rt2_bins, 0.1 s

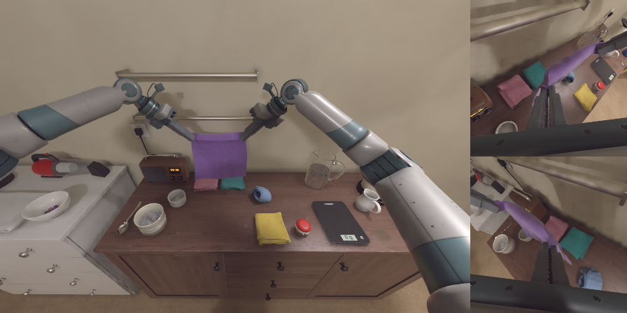R 733 -35 486, 27 58 -77, 50 -77 -40, 3. L 732 188 485, 27 -58 -77, -50 -76 41, 5. Base. Head 0 35. Camera 146 0 801, 82 0 -58, 0 -100 0

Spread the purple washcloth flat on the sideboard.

0 128 128 128 128 128 128 247 128 128 128 128 129 127 246 128 128 128 128 128
